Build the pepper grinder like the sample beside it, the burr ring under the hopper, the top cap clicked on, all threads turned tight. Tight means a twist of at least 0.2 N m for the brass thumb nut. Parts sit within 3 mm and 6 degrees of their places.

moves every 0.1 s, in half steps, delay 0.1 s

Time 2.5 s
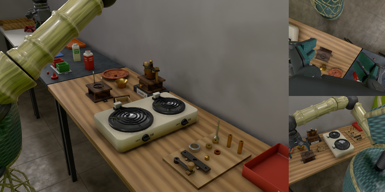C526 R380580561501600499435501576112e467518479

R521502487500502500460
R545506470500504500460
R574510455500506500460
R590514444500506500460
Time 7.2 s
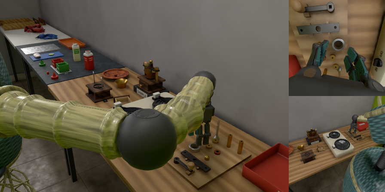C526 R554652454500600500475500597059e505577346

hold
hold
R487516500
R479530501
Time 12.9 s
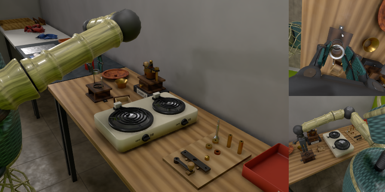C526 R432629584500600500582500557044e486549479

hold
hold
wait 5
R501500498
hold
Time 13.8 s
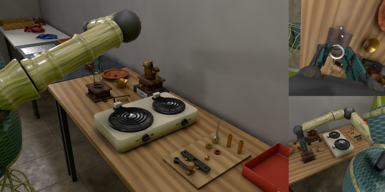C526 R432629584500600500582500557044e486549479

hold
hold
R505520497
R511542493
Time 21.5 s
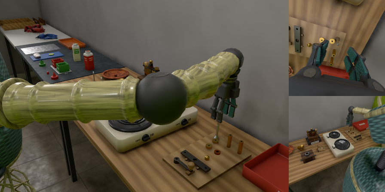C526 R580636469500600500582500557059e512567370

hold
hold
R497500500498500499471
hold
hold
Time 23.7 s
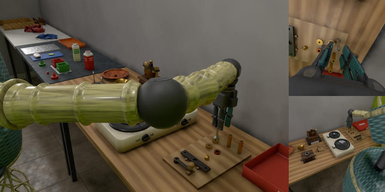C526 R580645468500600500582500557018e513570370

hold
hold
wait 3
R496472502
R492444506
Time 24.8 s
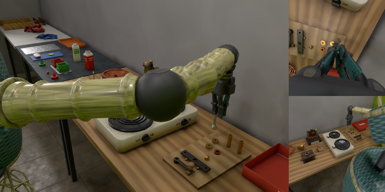C526 R574628474501600500582500557006e512562371

R413436568e501476524
R409444573
R405450574
R404454576
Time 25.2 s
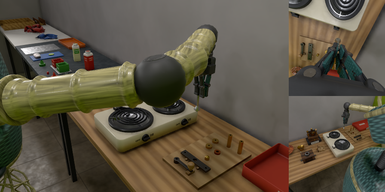C526 R555615488501600500582500557006e511555377

R404460576
R404464576
R401468576e501476552
R400470578e500478560
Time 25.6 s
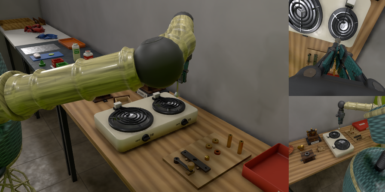C526 R532606506501600499582500557006e511549388

R400472578
R399476578
R399476578502500501500
R398480579
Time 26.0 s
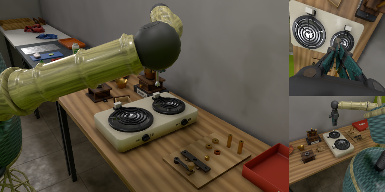C526 R513601520501600499582500557006e510542403

R398484579
R399488578e485480584
R399490578e484486585
R400492578
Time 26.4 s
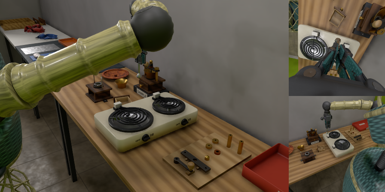C526 R491598537501600499582500557006e507537421

R399496578
R398500579
R398508579
R399514578
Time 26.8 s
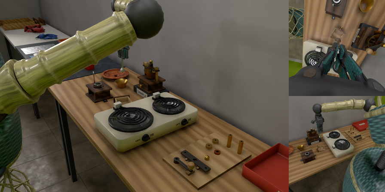C526 R470598554501600499582500557006e500533441

R401520576
R402528575502500501500
R407544571
R417560566e466530586
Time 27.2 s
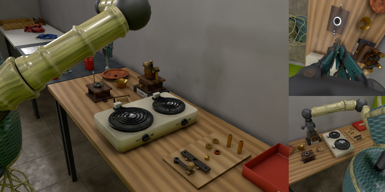C526 R446605572500600499582500557006e491534462

R438576550
R460580532
R480570515
R492550504
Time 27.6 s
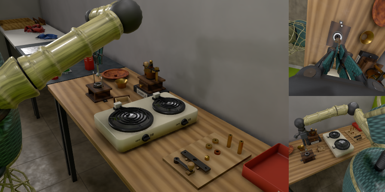C526 R436620580500600500582500557006e487541474

R500526500
hold
R500498500
hold
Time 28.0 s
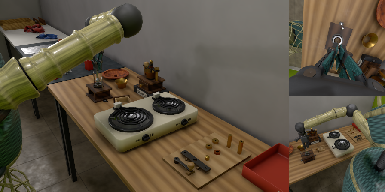C526 R435624580500600500582500557006e487543474

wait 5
R501500498
hold
hold
hold
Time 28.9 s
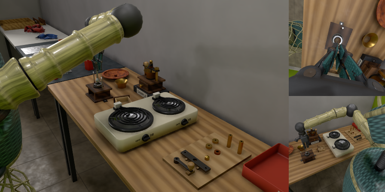C526 R436624580500600500582500557006e487543474

hold
R501502498
R501504498
R501506498
R501506498
R498506499
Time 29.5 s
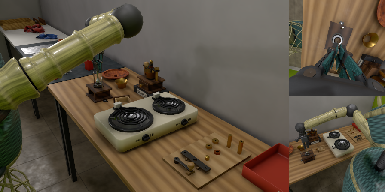C526 R436625580500600500582500557006e488544474

R498508499
R500510500
R500510500
R500508500
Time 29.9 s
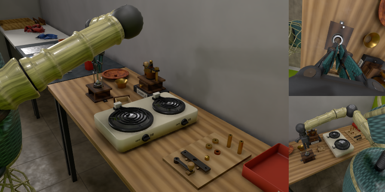C526 R436627580500600500582500557006e488545474

R500508500
R500508500
R500510500
R500510500
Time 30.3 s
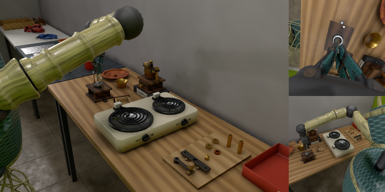C526 R436629580500600500582500557006e488546474

R500510500
R500508500
R500510500
R500510500
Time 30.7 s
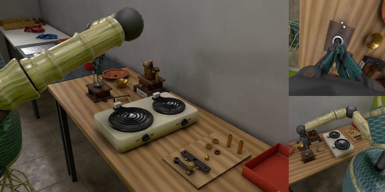C526 R436631580500600500582500557006e488547475

R500508500
R500504500
R500500500
hold
hold
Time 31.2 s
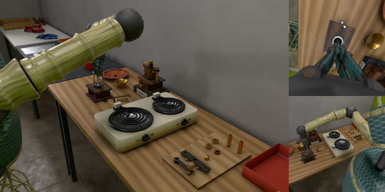C526 R436632580500600500582500557006e488547475

hold
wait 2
R500500500500500500524
hold
hold
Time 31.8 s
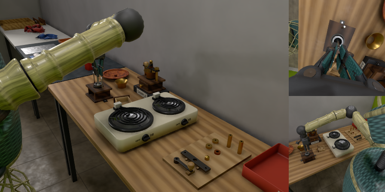C526 R436632580500600500582500557030e488547475

hold
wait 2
R512478489500500500504
R528460476
R555456455
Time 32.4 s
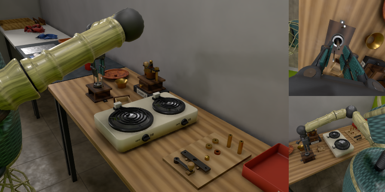C526 R438629578500600500582500557034e490545471

R575466437
R591478427
R598486422
R599492421
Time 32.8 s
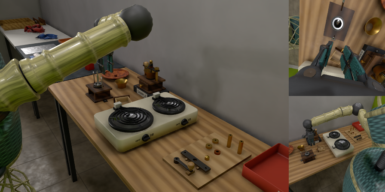C526 R455623565500600501582500557034e500542452

R599496421
R600500419
R600502419498500499500e532516405
R599506421
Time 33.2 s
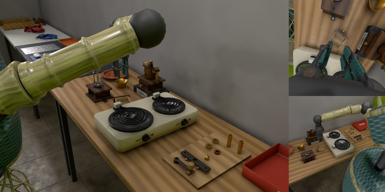C526 R476622548500600501582500557034e508544430

R599508421
R599508421
R599508421
R599510421
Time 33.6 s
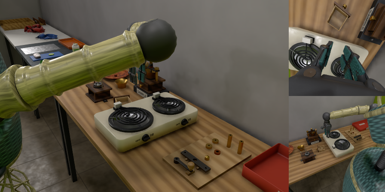C526 R498624530500600500582500557034e512548410

R599512421e509526417
R599512421e507528420
R599514421
R596516421
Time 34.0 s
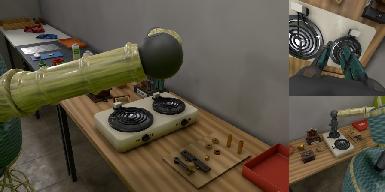C526 R522627511499600500582500557034e513554392

R596516421
R596516421
R599518421
R598520422e497526451
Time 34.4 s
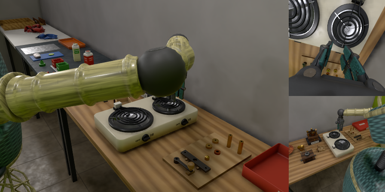C526 R541631496499600500582500557034e512558379

R595520423e497528456
R595522423
R596522421
R595524423
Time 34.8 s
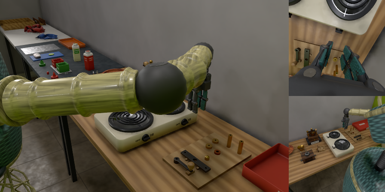C526 R562635479499600500582501557034e512563370

R594526424
R587528432
R574528442
R553526458
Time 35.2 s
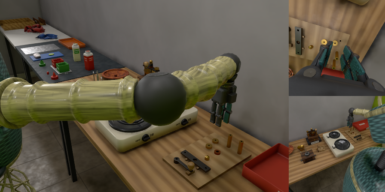C526 R584642462499600500582501557034e512567367

R533524473
R515514489
hold
hold
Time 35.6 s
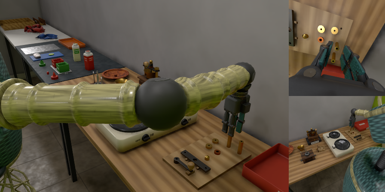C526 R588646458499600500582500557034e512569367

hold
R499498502
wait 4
R497498503
hold
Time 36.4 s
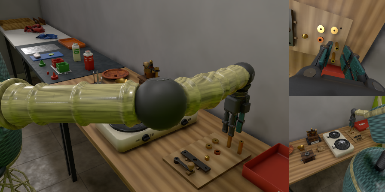C526 R588646458500600500582500557034e512569367

hold
hold
R496518502
R496536502
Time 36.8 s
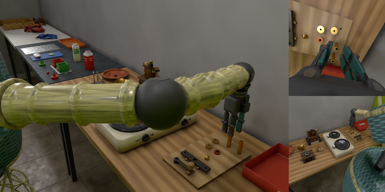C526 R588647459500600500582500557034e512569368

R496544502
R499536502e503520503
R499526502
R497518500
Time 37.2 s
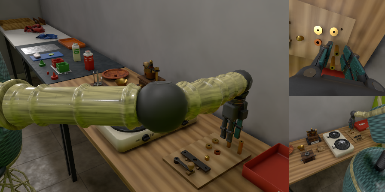C526 R588655459499600500582500557034e513573368

R497508500
hold
hold
hold
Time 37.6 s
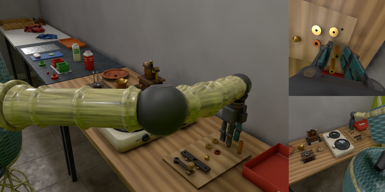C526 R588657459500600500582500557034e513573368

hold
R499498502498500499466
hold
hold
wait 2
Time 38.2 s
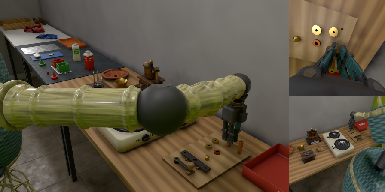C526 R588656459500600500582500557011e513573368

hold
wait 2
R499472502
R492444506
R472422521
